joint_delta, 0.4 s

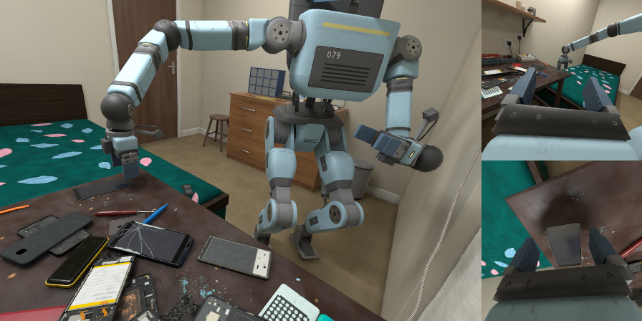R joints 5 85 -37 79 90 -58 44, 403 -772 48, 0 0 -100, 79 61 0, 86. L joints 22 0 -35 86 -69 57 -82, 528 -123 224, -8 -96 25, -100 9 0, 81. Torso joints 307. Camera 1017 -533 351, -91 15 -39, 12 99 10

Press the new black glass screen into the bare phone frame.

R564409514383445449436500
